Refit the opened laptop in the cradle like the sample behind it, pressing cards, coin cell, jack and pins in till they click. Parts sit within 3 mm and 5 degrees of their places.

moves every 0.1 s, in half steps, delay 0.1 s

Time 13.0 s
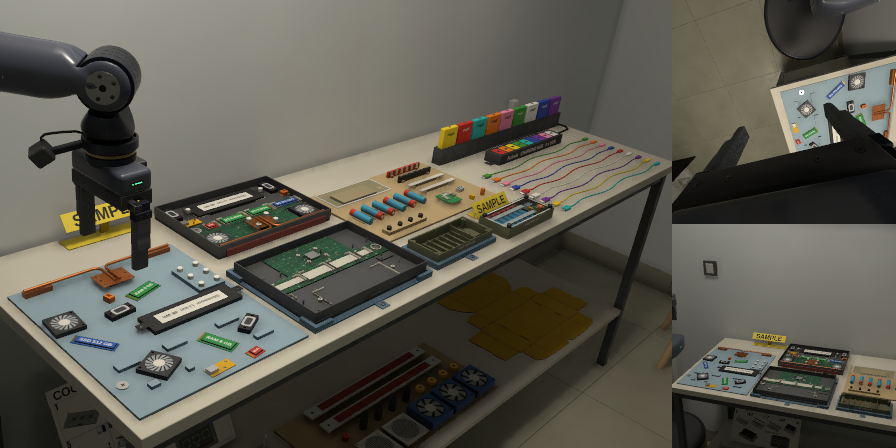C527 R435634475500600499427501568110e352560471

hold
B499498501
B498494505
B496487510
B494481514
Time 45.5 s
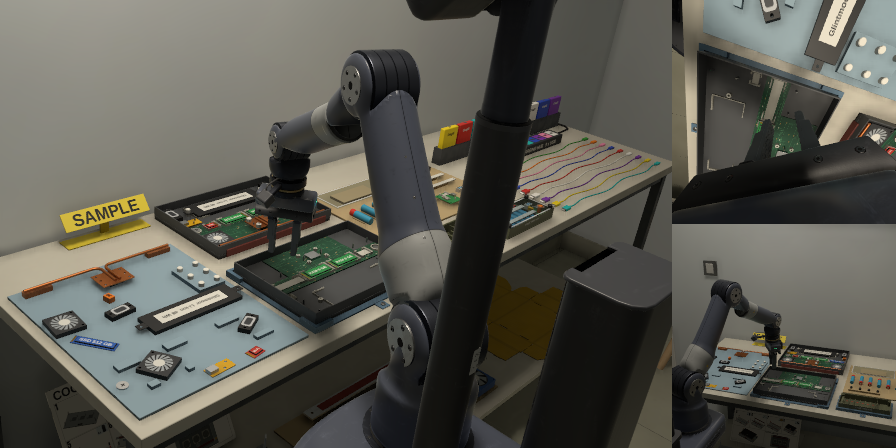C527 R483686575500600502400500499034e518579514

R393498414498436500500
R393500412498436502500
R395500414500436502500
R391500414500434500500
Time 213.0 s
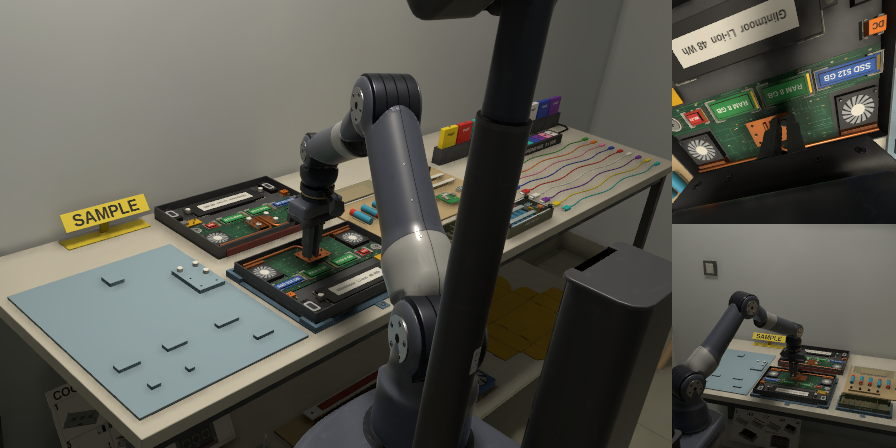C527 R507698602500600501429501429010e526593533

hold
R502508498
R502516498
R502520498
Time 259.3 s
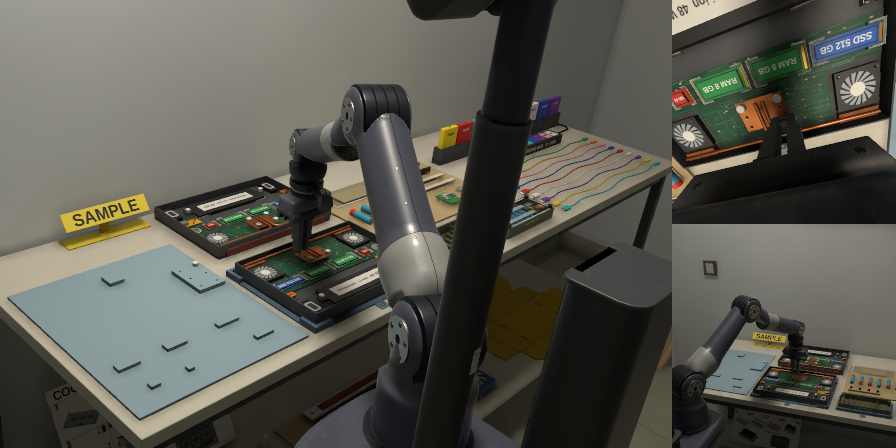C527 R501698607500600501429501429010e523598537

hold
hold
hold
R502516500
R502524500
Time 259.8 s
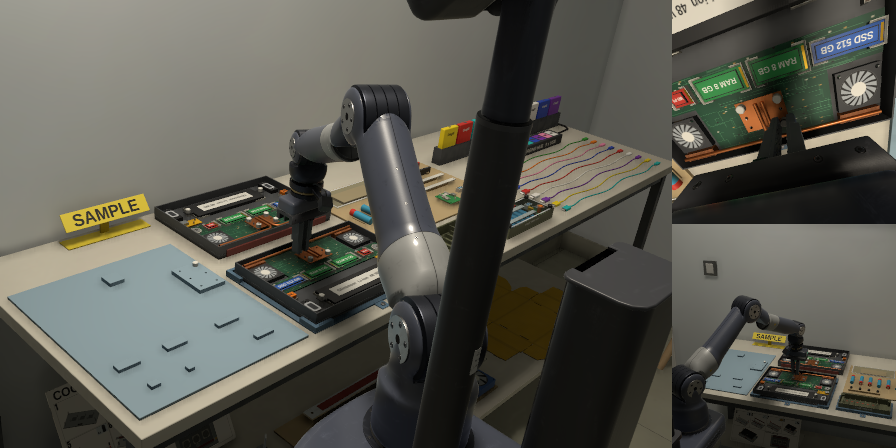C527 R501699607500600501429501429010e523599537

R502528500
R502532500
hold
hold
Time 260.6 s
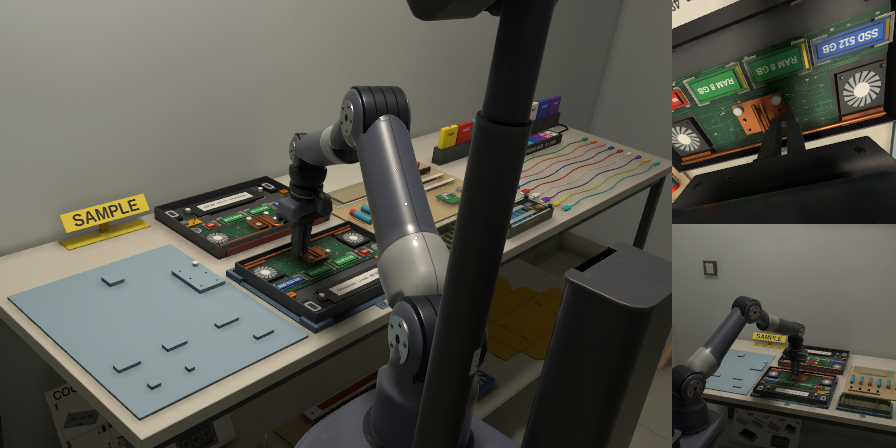C527 R501700608500600501429501429010e523599537

R502498498500500500504
R502498498500500500500
hold
hold
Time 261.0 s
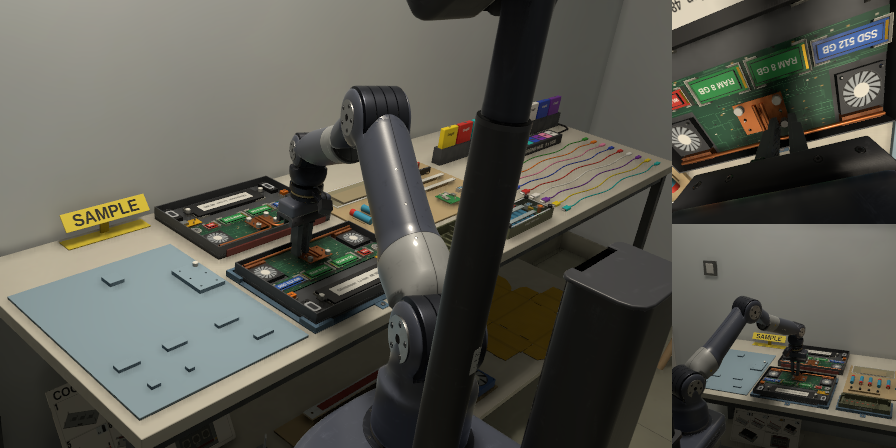C527 R501700607500600500429500429014e523599537

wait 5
R500498498
hold
hold
hold
R502488498
R500476498
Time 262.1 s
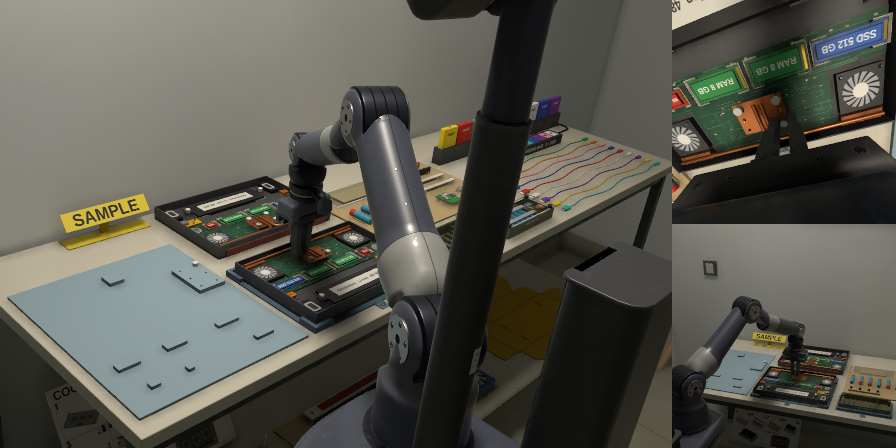C527 R501700607500600500429500429014e523599537

R494456496
R481444491
R450450482
R418464474500500500510
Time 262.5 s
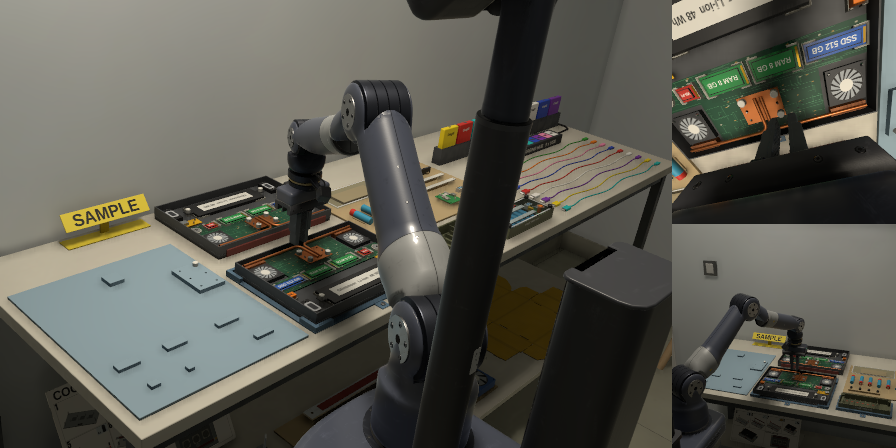C527 R496689606500600501429500429014e522595533

R393480466
R381492461
R375500459
R379500459
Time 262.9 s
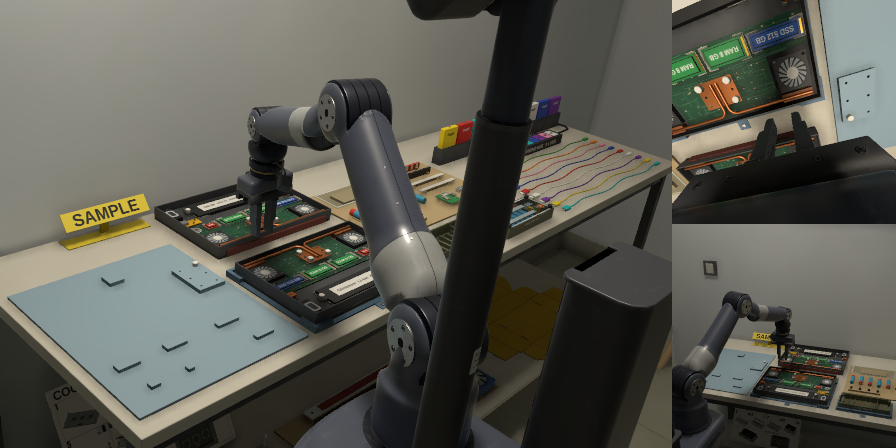C527 R470687598500600501429501429024e509597529

R389500462
R408504471
R440518480
R469530488
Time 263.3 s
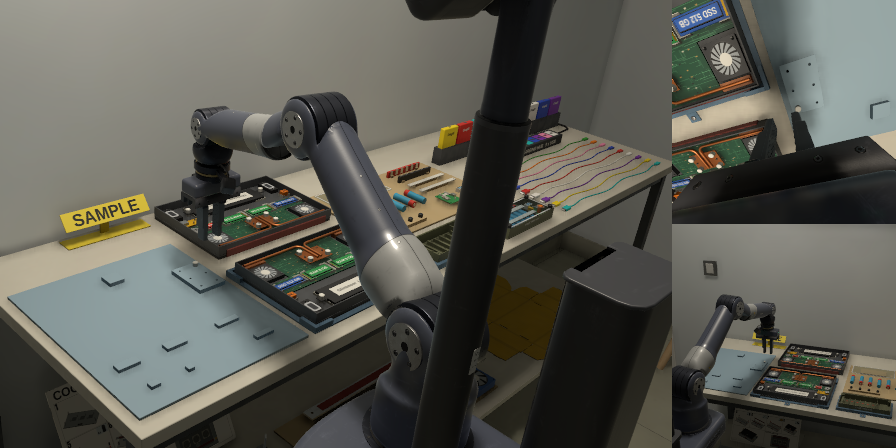C527 R450688592500600501429501429024e499604528

R490532495
R498530498
R502522500
R502516500
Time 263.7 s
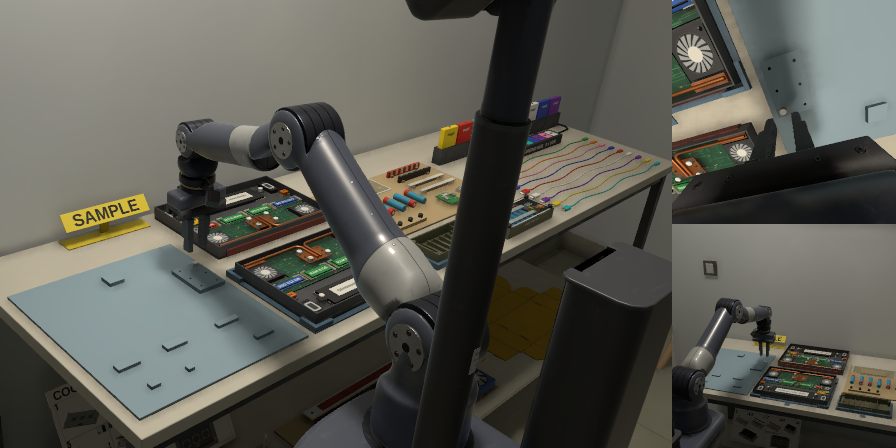C527 R448695591500600501429501429024e497607528

R502508500
hold
hold
hold
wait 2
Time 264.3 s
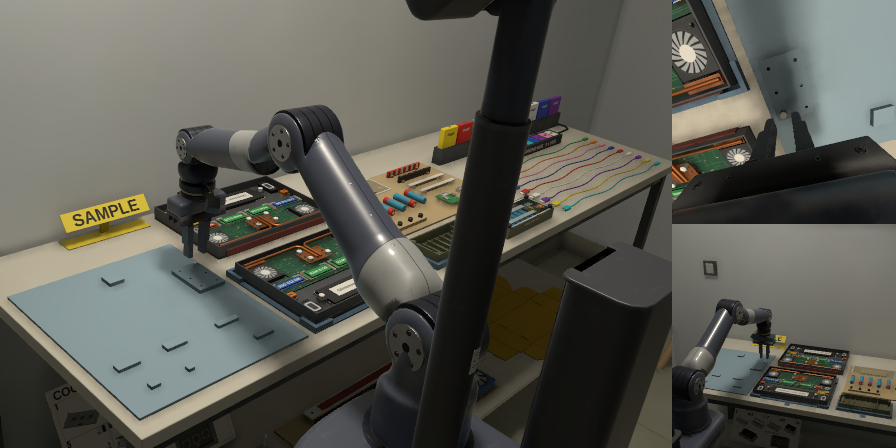C527 R448696592500600501429500429024e497607529

R504508498
R504516500
R504522500
R502524500
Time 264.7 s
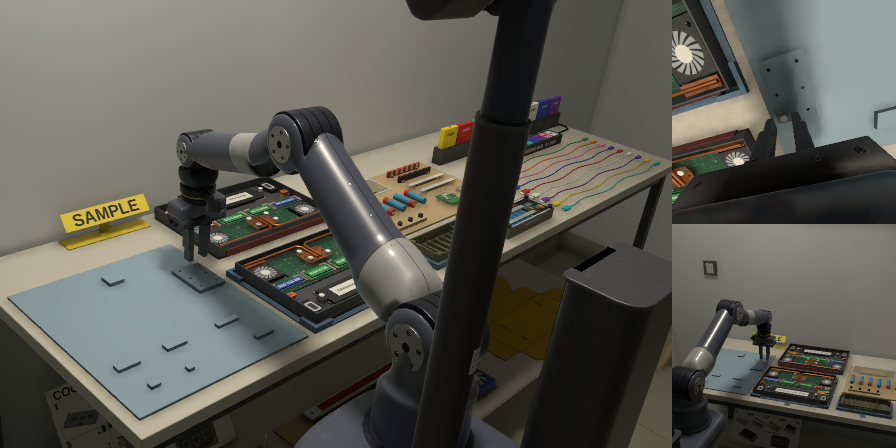C527 R449700591500600501429500429024e496609529

R502518500
R502510500
hold
hold
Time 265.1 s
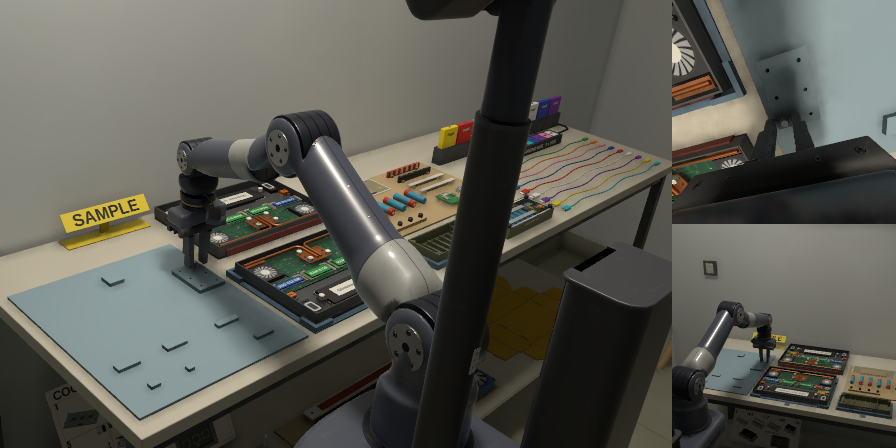C527 R449703592500600501429500429024e496610530

R500498498500500500482
hold
hold
R502498500
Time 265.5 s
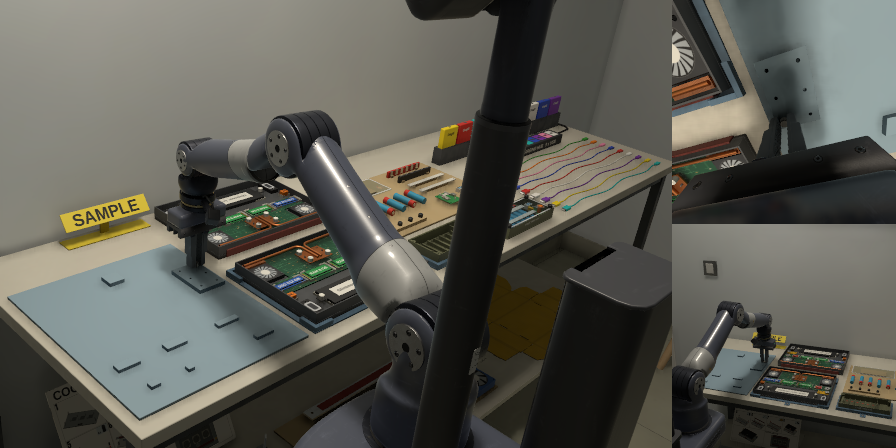C527 R448702592500600501429500429010e496610530

hold
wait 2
R502488498
R502474500
R504454500
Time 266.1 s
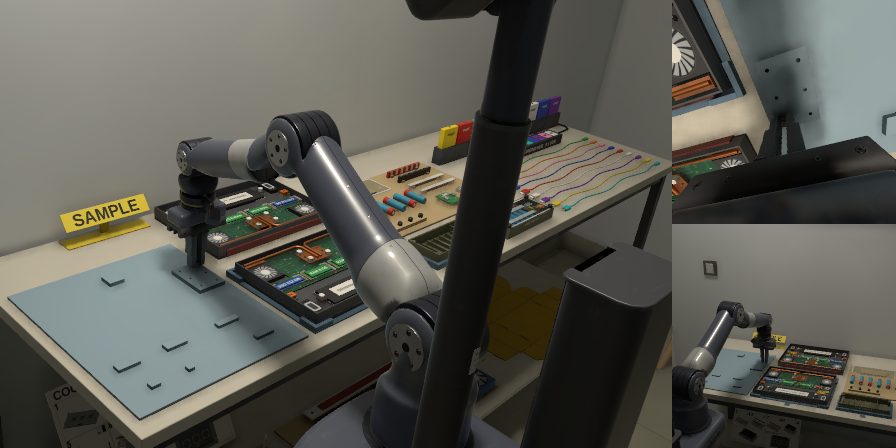C527 R449700592500600501429500429010e496609529

R510442503
R533440514
R562448523
R593468535
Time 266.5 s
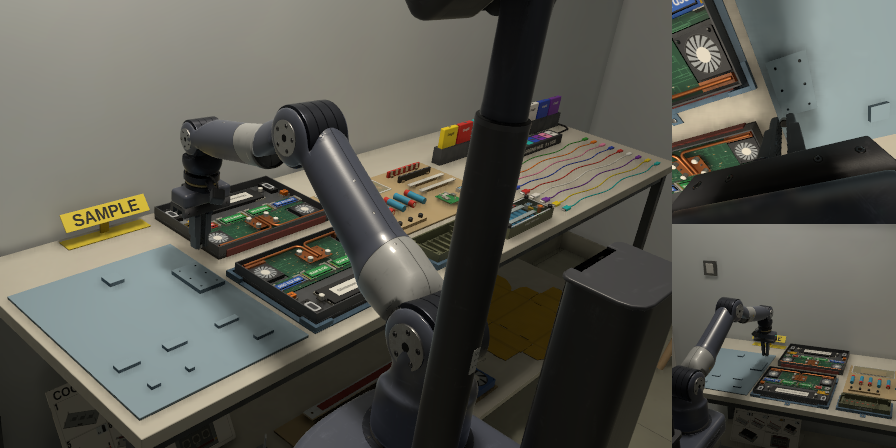C527 R453689594500600501429501429010e502602528

R614486546
R622498551
R624498553
R626498551
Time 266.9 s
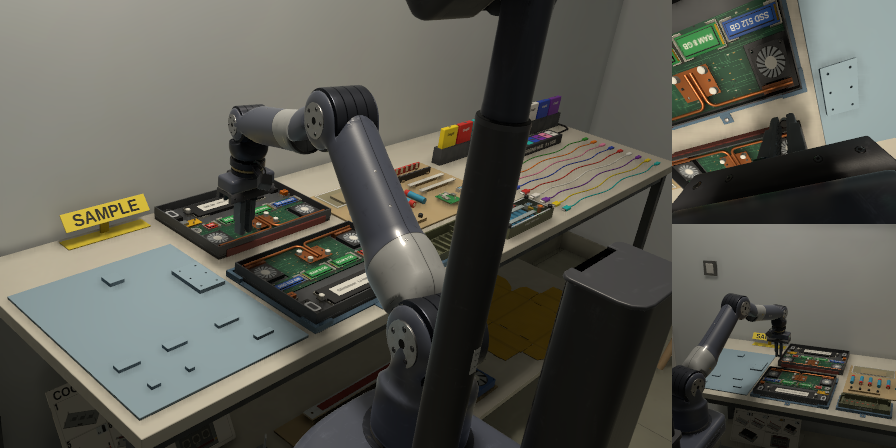C527 R481687605500600500429500429010e515598533

R622498549
R612500546
R597502539
R564514525
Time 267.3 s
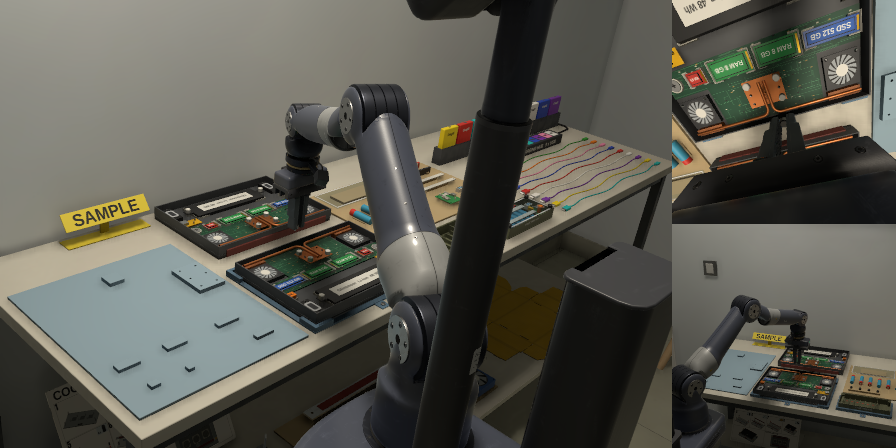C527 R506687615500600500429500429010e526599538

R535526511
R514532503
R506530500
R500524498
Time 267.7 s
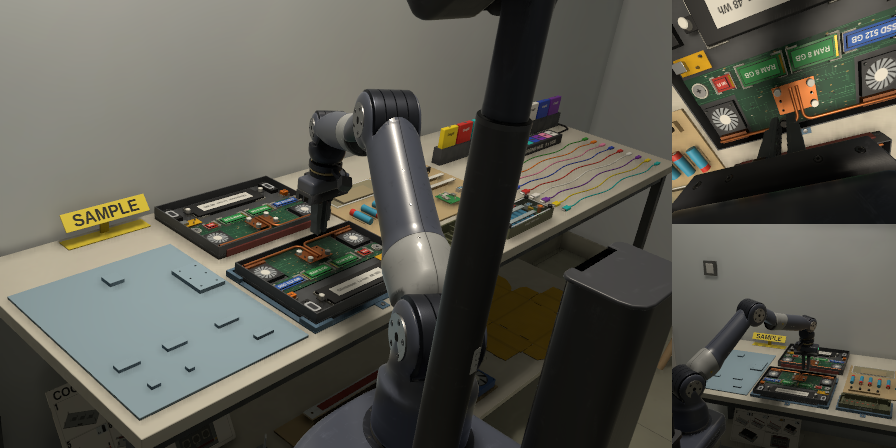C527 R511692617500600500429500429010e528602541

R500516498
R500508498
R500502498
hold
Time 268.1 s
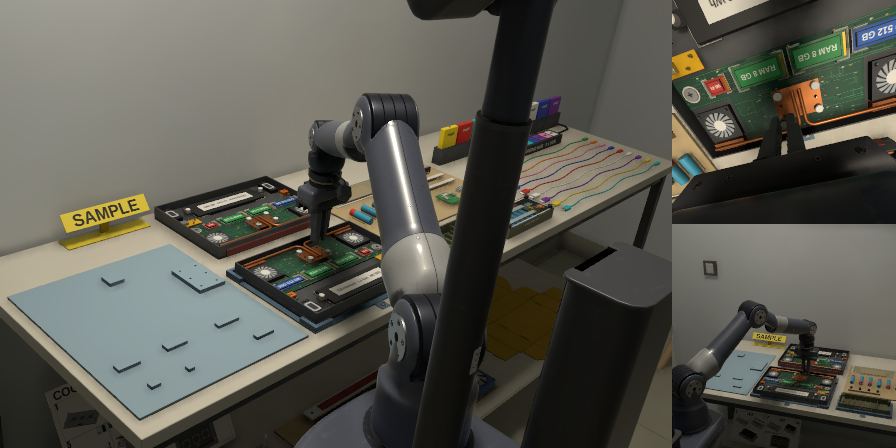C527 R511696617500600500429500429010e528603541

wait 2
R500500498
R500504498
R502508498
R502508498
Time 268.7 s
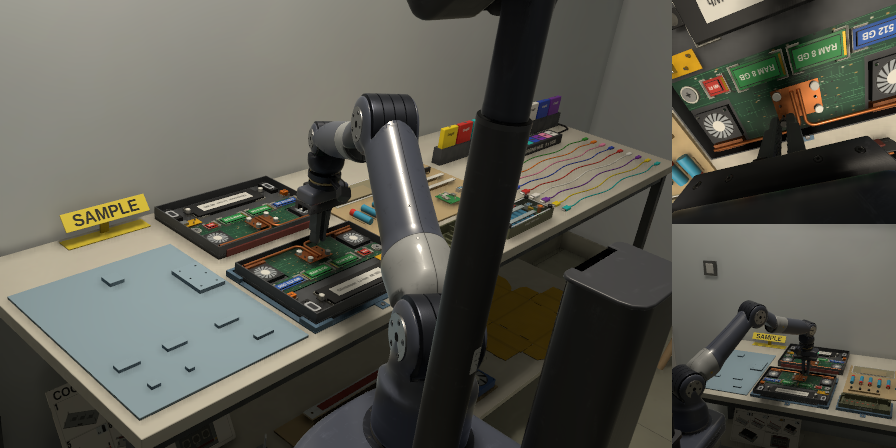C527 R510697617500600500429500429010e528603541

R502506498
R500504498
hold
R502502498
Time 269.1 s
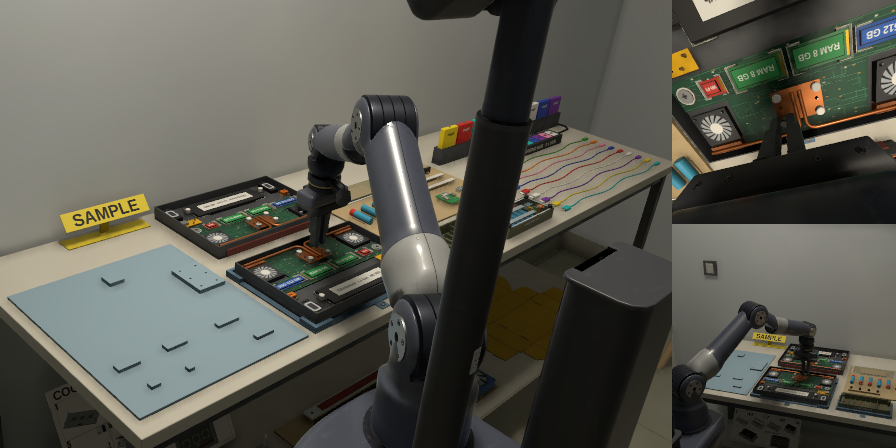C527 R510698617500600500429500429010e528604542

hold
hold
R502502498
R502506498
R502508498
R502508498
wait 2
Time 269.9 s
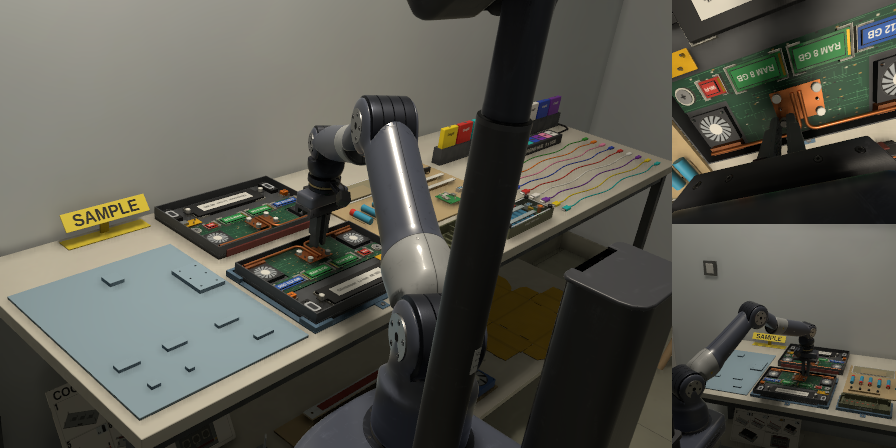C527 R510698617500600501429500429010e528604542

R502516498
R502526498
R502530498
R502526498
R502528498
